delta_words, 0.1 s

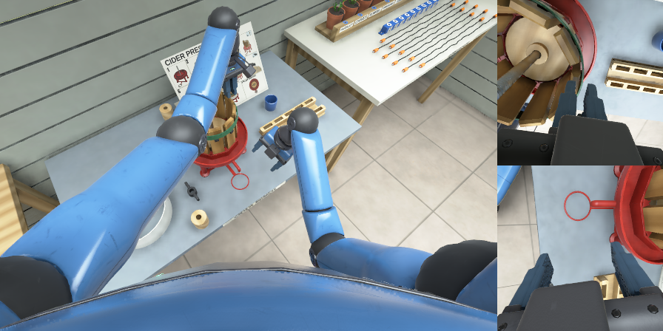R 55 684 403, -35 93 10, -69 -33 64, 76. L -61 580 595, 0 100 1, 81 0 59, 14. Base. Camera 869, 0 88 48, 100 0 0

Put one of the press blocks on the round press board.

R left 35 down 11 near 26 tipnear 5 cw 3 tipleft 2 L left 33 up 16 away 5 tipaway 2 cw 4 tipright 1 open 40 B500500500
